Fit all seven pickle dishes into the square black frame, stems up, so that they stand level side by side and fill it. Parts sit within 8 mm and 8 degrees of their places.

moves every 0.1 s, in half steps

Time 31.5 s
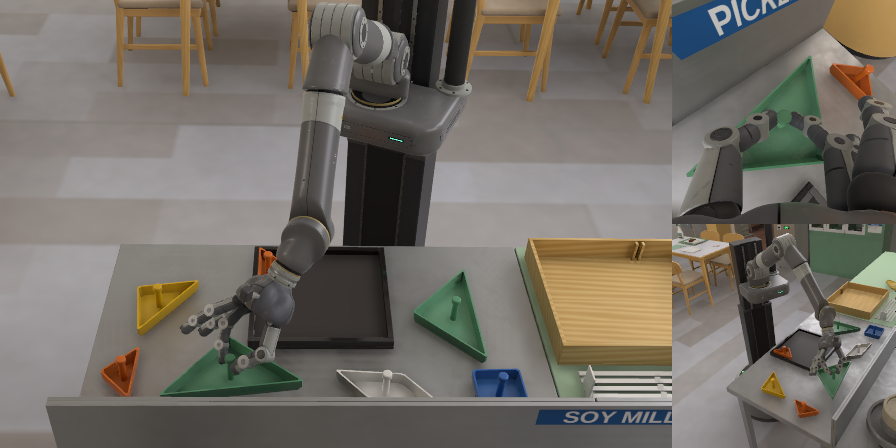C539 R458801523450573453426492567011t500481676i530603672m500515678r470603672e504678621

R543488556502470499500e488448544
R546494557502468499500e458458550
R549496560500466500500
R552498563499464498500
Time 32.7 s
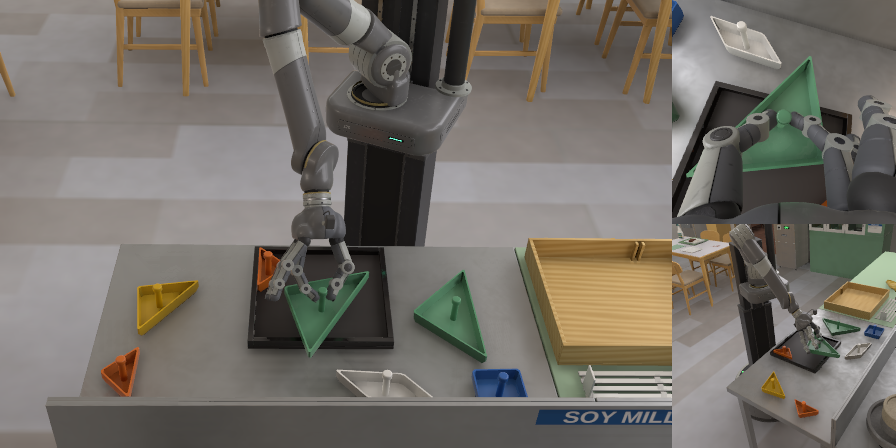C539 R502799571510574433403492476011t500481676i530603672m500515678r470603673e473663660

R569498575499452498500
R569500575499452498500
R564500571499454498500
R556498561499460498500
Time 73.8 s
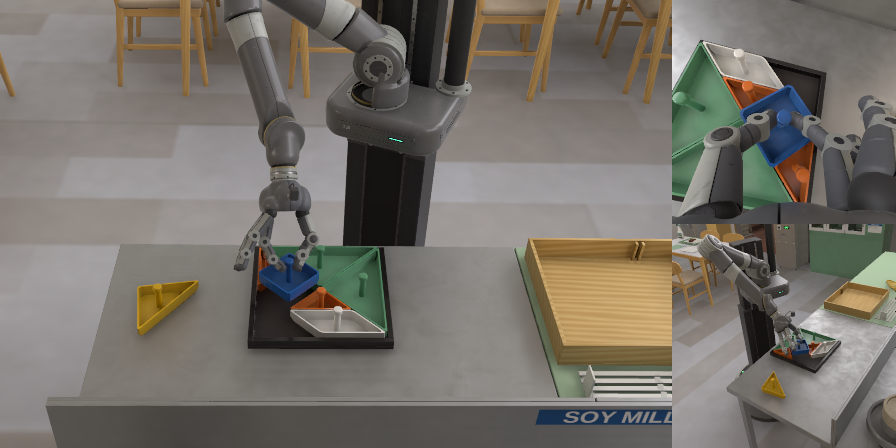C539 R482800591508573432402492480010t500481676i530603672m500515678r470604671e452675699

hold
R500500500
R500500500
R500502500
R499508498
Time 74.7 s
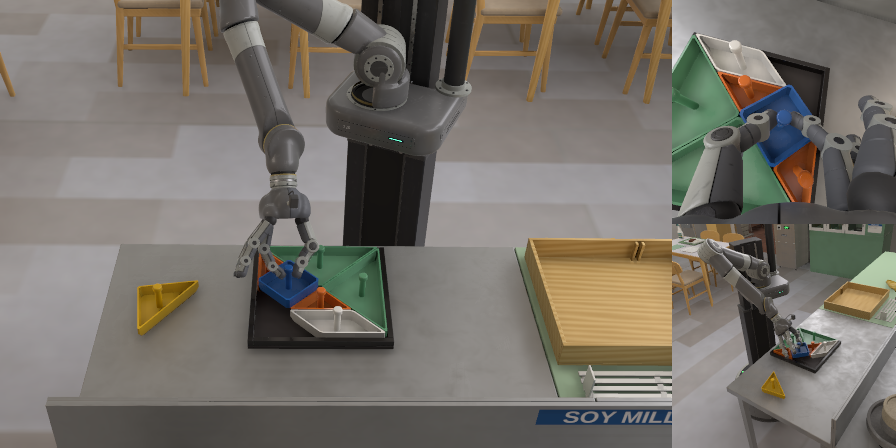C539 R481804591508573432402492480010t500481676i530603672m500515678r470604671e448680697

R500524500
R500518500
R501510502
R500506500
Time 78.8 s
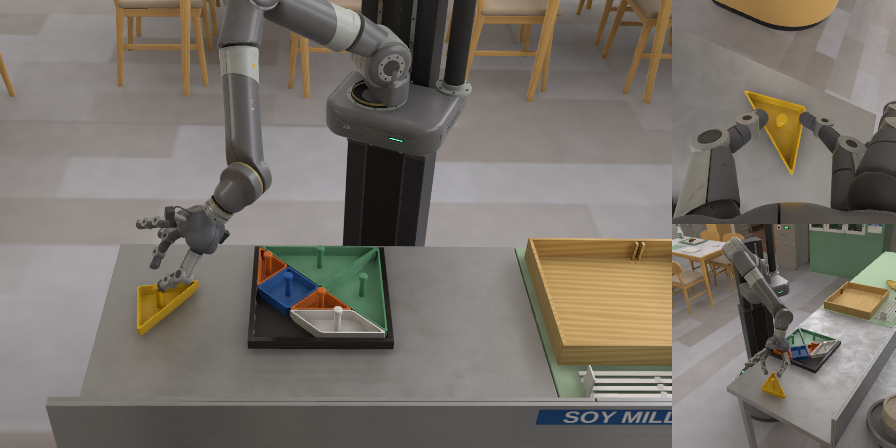C539 R415800582435573480462492592042t500466676i530625657m500532679r470625657e459676662

hold
R497510499t500506500m500493500
R495520498
R493530499
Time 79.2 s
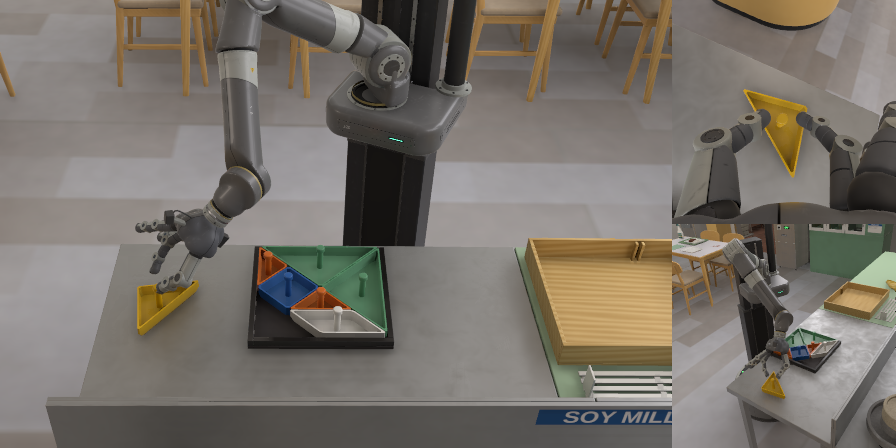C539 R415802582435573480462492592034t500470676i530625657m500527679r470625657e459678661

R493536499t500506500m500493500
R496538500t500506500m500493500e482532493
R497532499t500506500m500493500
R497522499t500506500m500493499
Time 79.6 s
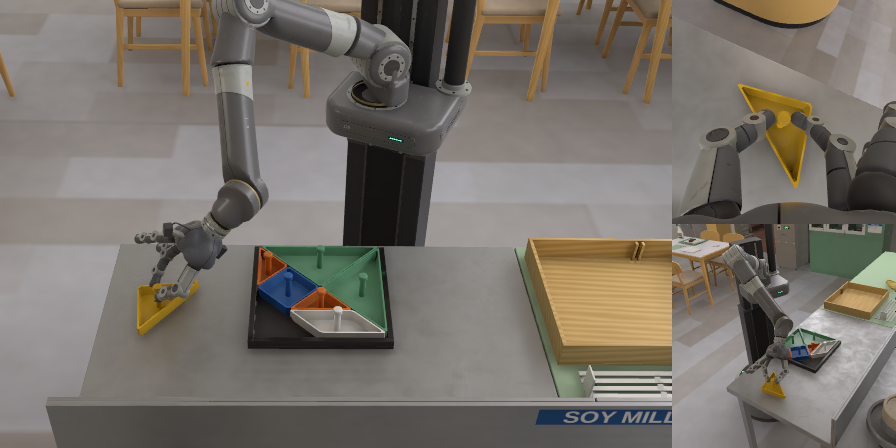C539 R413810581435573480462492592020t500476676i530625657m500520679r470625657e455684659

R500514500t500506500m500493499
Rt500506500m500498500
R500502500t500502499i500499501m500496499r500499501
Rt500502499i500494505m500495498r500494505
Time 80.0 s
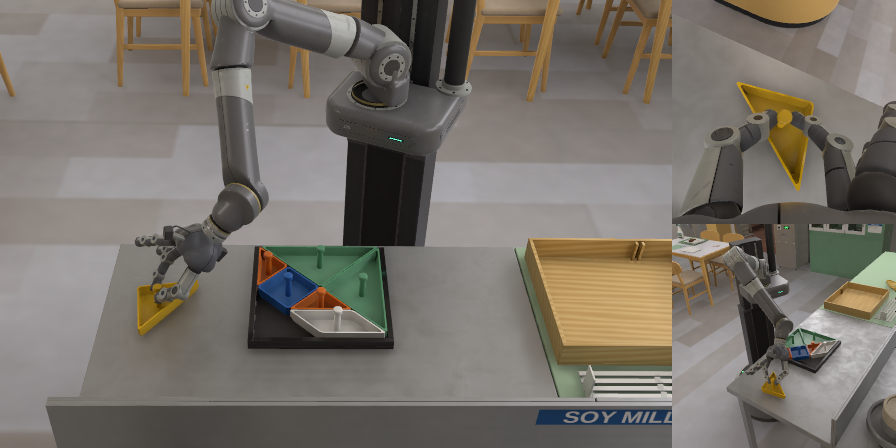C539 R413812581435573480462492592012t500480676i530625657m500516679r470624657e455685658

Rt500503498i500493506m500492497r500493506
Ri500493506m500493498r500492506
Ri500493506m500494498r500493505
Rr500494505
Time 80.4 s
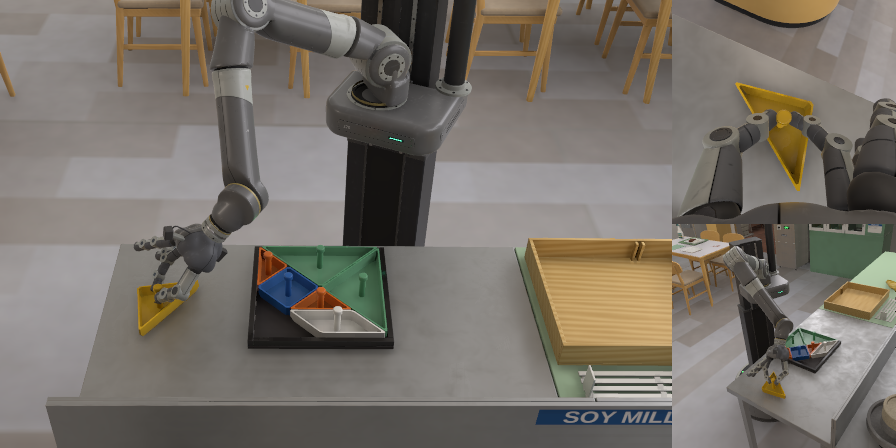C539 R413812581435573480462492592011t500480676i530616664m500515678r470615665e455686658

Ri500498502r500495503
R500496500i500501499
R502484499
R506470500500496500500
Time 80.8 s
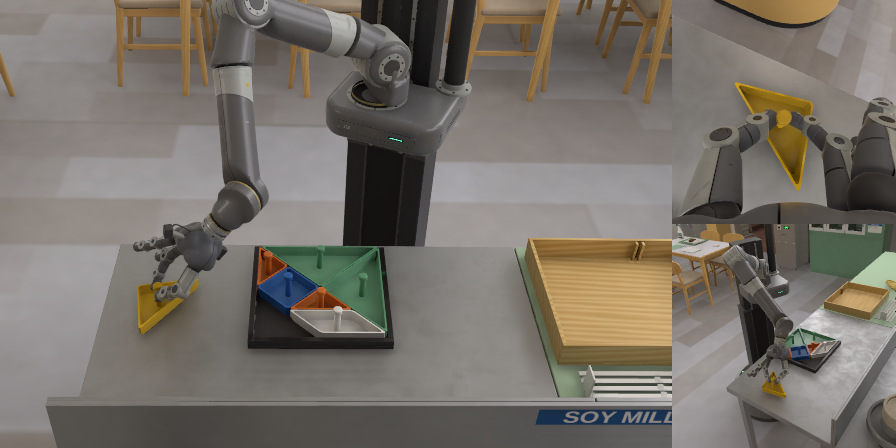C539 R414810581435573479462492592011t500480676i530613666m500515678r470610667e455684659

R521454498500486500500
R537446495500476500500e514454538
R555456492500466500500
R567472489500456500500t500504499r500499501
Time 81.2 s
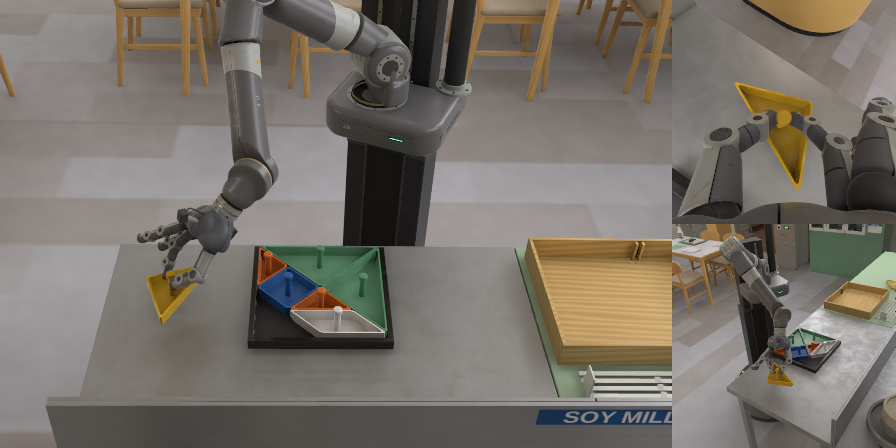C539 R421801580439573469447492584011t500480676i530613667m500515678r470611667e458675666

R573486487499452498500i500502498m500494498r500498502
R573496487499452498500t500505499i500502499m500493498r500496503e488494540
R573500487499452498500i500501499r500495503e484502539
R573500487499452498500r500495503
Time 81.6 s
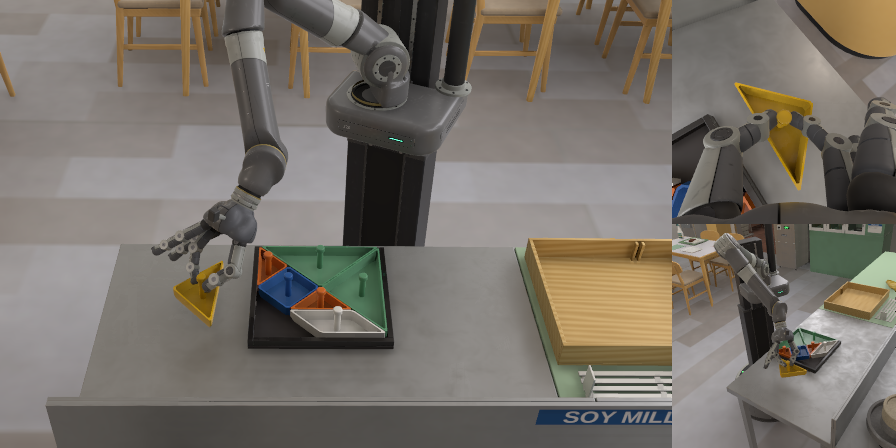C539 R440799576457573447418492556010t500481676i530613667m500515678r470606670e457672674

R574500486500450500500i500499500r500496502
R574500484498450501500i500496502m500492497
R572502485499450498500i500495503r500498501
R572502485499450498500i500493504
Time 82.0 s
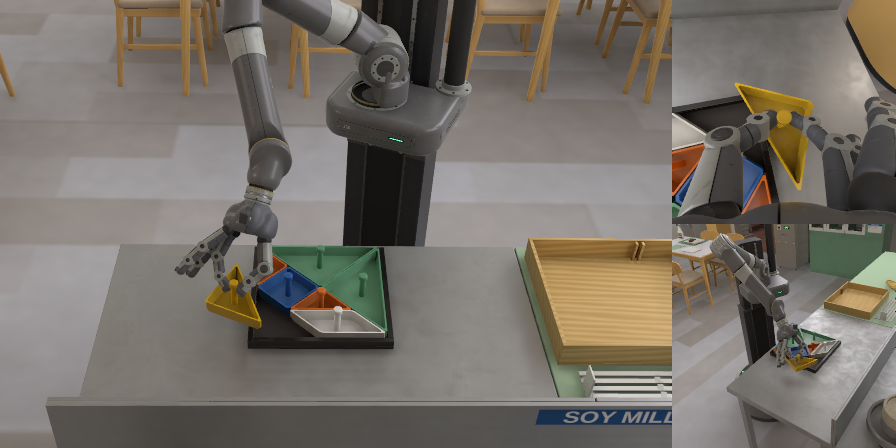C539 R456799572479573435403491522010t500481676i530609669m500515678r470603672e455673679

R572500485499452498500i500493504
R572500485499452498500
R565500484499454498500
R557502485499460498500
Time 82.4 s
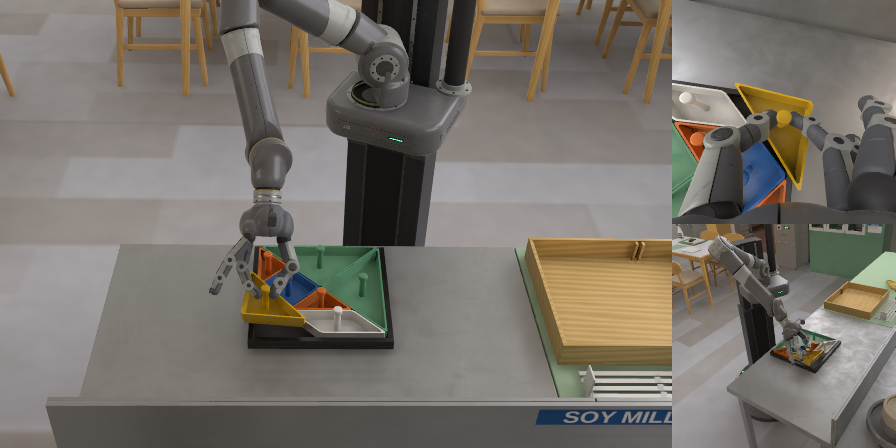C539 R472799569503573432401492487010t500481676i530603672m500515678r470603672e453675681

R539502490499474498500
R520500496499486498500
R508500499
hold
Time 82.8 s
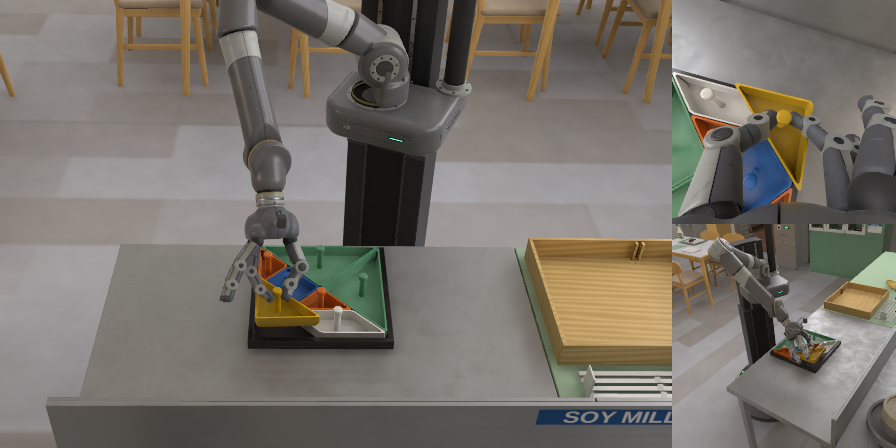C539 R476799568510573432403492477010t500481676i530603672m500515678r470603672e452677680

hold
hold
R500500500
R497502499503502501500
R497508499503504501500
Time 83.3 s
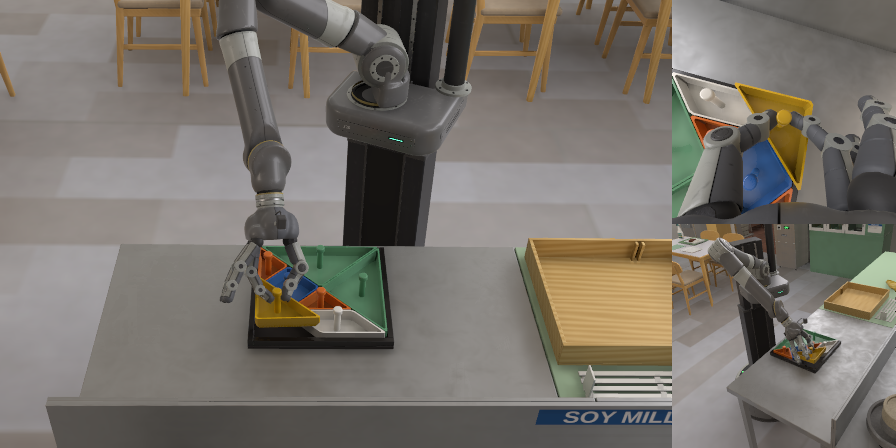C539 R476800568509573433403492478010t500481676i530603672m500514678r470603672e452677679

R499512498501504502500
R499518498500504500500
R500524500
R500526500
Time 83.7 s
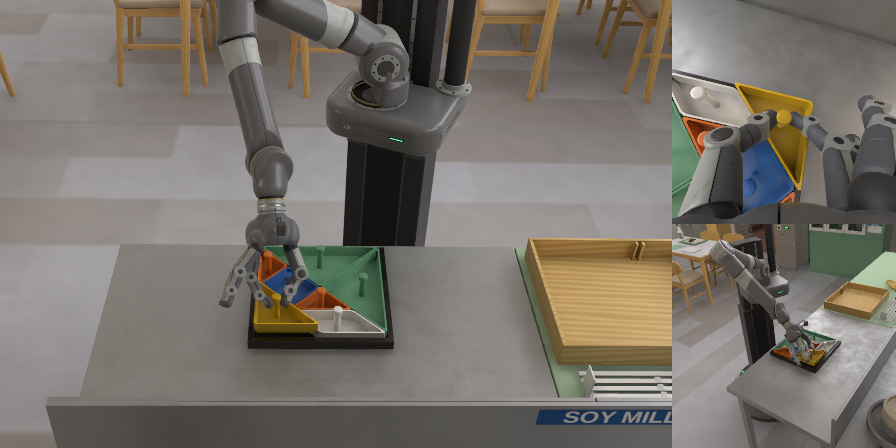C539 R476804567508574433402492480010t500481676i530603672m500514678r470603672e451680677

R500526500
R500520500
R500514500
R500508500
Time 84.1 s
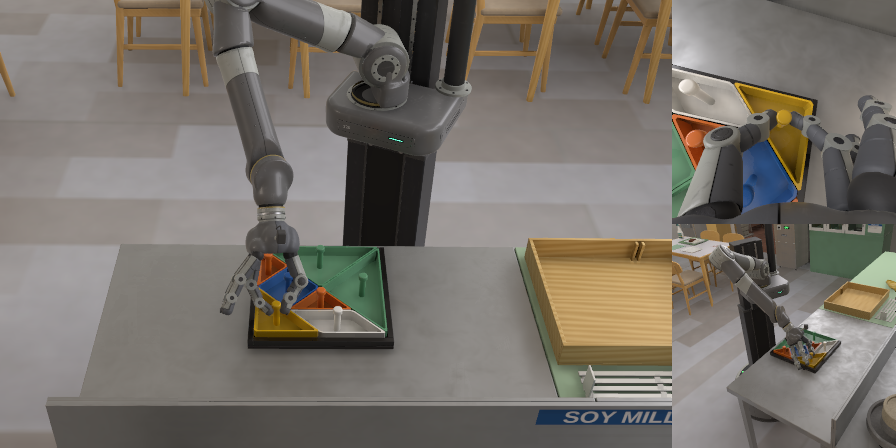C539 R476808567508574433402492480010t500481676i530603672m500514678r470603672e449684676

R500504500
hold
hold
R501500502t500503499m500494498
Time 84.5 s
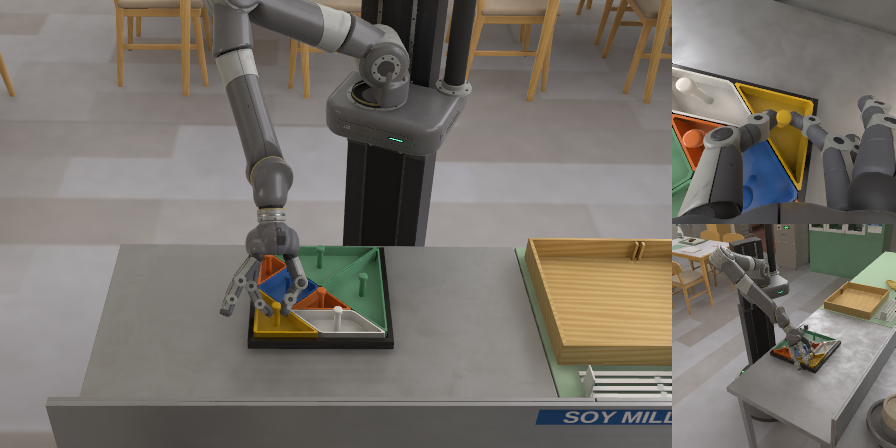C539 R476809567508574433402492480010t500481676i530603672m500514678r470603672e448685676

R501500502497500499500t500501499m500498499
Rt500499500m500501500
Rt500498500m500502500
Rt500497500m500503500
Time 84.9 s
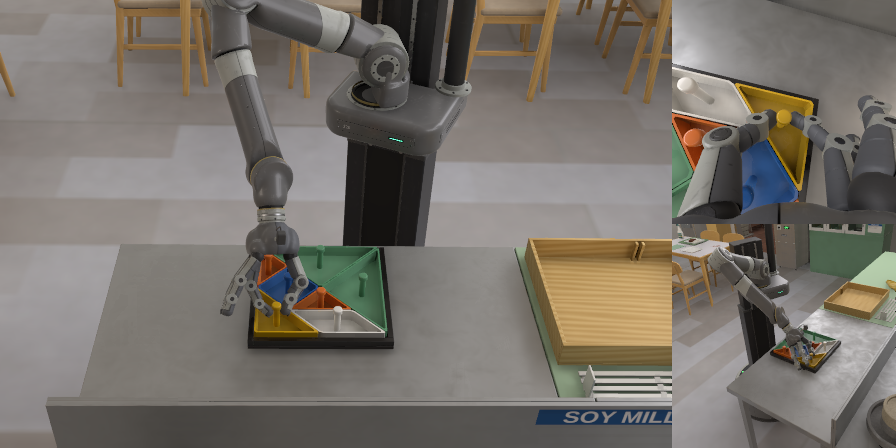C539 R476809568508573432402492480014t500479676i530603672m500516679r470603672e447686677

Rt500495500m500504500
Rt500492500i500511494m500509500r500511494
Rt500495500i500515490r500514491
Ri500515489r500515489
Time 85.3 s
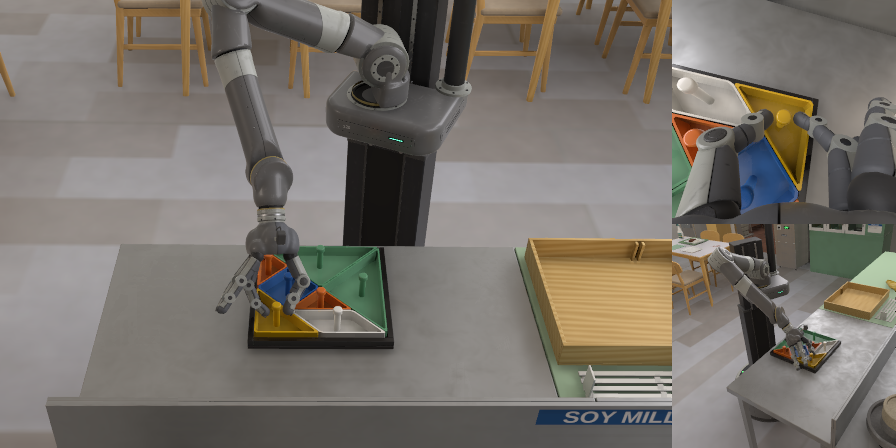C539 R476809568508573432402492481028t500473676i530615666m500524679r470613666e447686677

Rt500499500i500510492r500512491
R500494500t500493500i500509492m500507500r500509493
R500484500t500488500i500508493m500511500
R500468500
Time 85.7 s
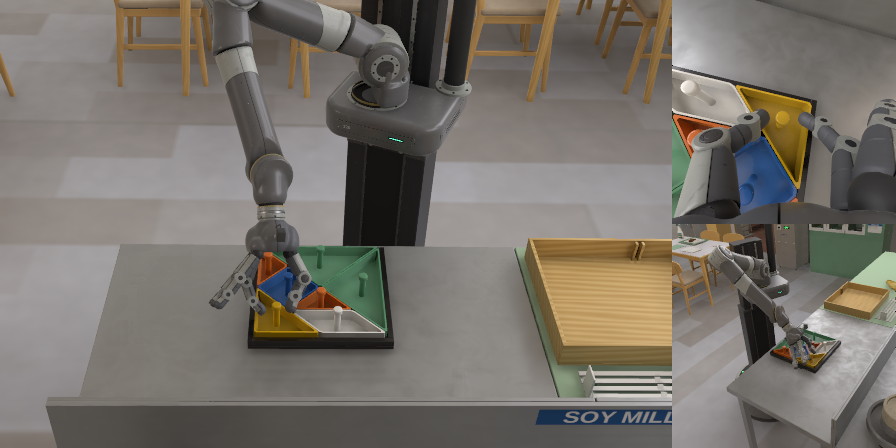C539 R476807568508573432402492481043t500466676i530619662m500532679r470623659e448685678

R501452502t500493500i500505496r500502498
R500438511r500502498
R500430526i500505496
R497430538
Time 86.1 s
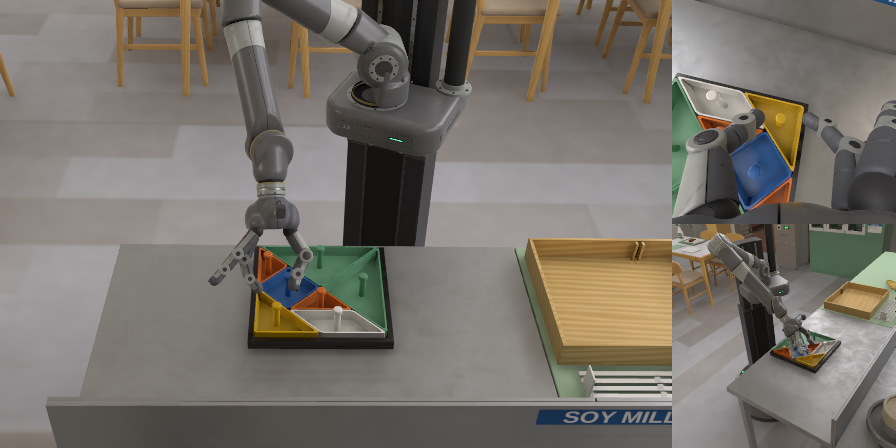C539 R476793571508573432402492481051t500461676i530624657m500536679r470622659e455672683

R497434545r500503497
R498446538
R499464524i500502498
R499480509
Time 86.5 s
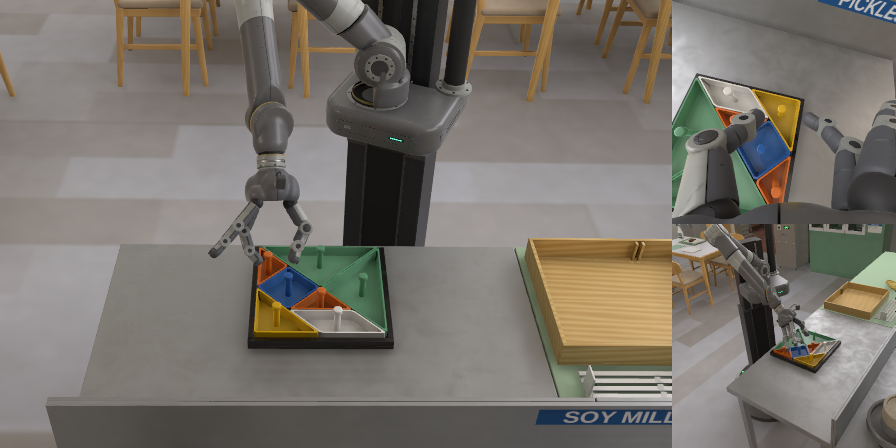C539 R475782579507573432402492481052t500461676i530623659m500536679r470622659e462662694

R501492502
hold
R500500500
hold
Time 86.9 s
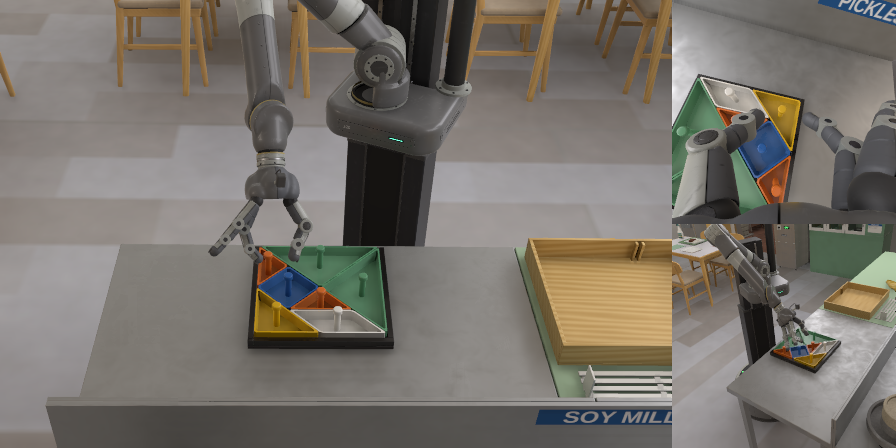C539 R475782579508573432402492481052t500461676i530623659m500536679r470622659e463661695

hold
hold
hold
hold
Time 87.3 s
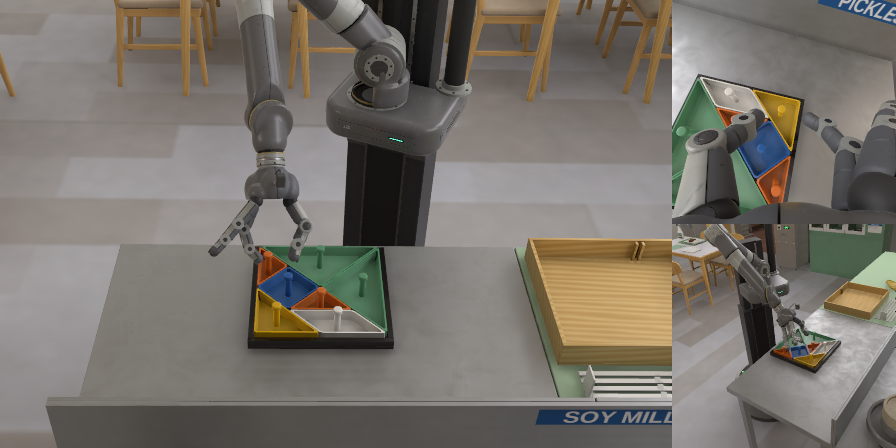C539 R475782579508573432402492481052t500461676i530623659m500536679r470622659e463661695

done
